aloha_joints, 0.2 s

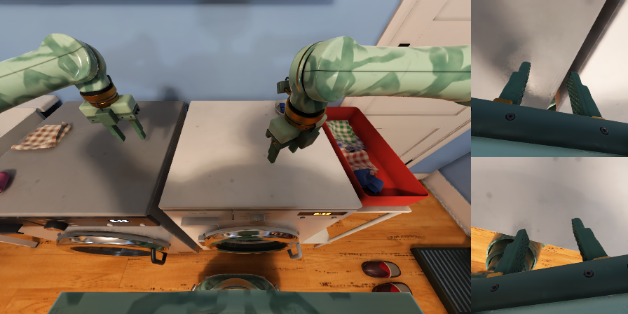R joints 113 38 -95 121 126 -102 86, 431 -122 985, 10 3 -99, 48 -88 2, 59. L joints 101 56 -87 97 129 -114 87, 518 317 960, -1 -1 -100, 15 -99 1, 51. Torso joints 269. Base. Head 0 52. Camera 170 -1 1297, 62 0 -78, 0 -100 0
[1.764, 0.985, -1.519, 1.691, 2.255, -1.988, 1.511, 0.46, 1.974, 0.655, -1.662, 2.108, 2.205, -1.788, 1.504, 0.53, 0.269, 0.000, 0.000, 0.000, 0.001, 0.902]

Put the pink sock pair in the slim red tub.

[1.765, 0.987, -1.519, 1.694, 2.255, -1.989, 1.512, 0.46, 1.975, 0.656, -1.662, 2.111, 2.205, -1.788, 1.505, 0.53, 0.269, -0.001, 0.054, 0.000, 0.004, 0.902]
